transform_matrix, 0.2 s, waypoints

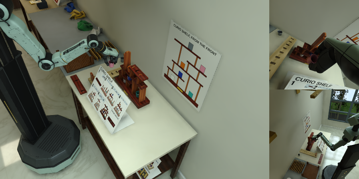R 538 353 1076, -1 0 -100, 70 71 0, 19, tips 19 29 148, 20 80 150, 8 54 75, -13 51 67. Base. Camera 1157 -763 2111, -25 65 -72, 92 39 4
matrix: -0.710 0.704 -0.006 0.538 0.704 0.710 0.001 0.353 0.005 -0.003 -1.000 1.076; gripper: 0.019; thumb: 0.019 0.029 0.148; index: 0.020 0.080 0.150; middle: 0.008 0.054 0.075; ring: -0.013 0.051 0.067
base: 0.000 0.000 0.000

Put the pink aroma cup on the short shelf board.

matrix: -0.717 0.697 0.000 0.588 0.697 0.717 -0.001 0.346 -0.001 -0.001 -1.000 1.088; gripper: 0.004; thumb: 0.021 0.041 0.146; index: 0.022 0.069 0.147; middle: 0.008 0.055 0.075; ring: -0.013 0.051 0.068
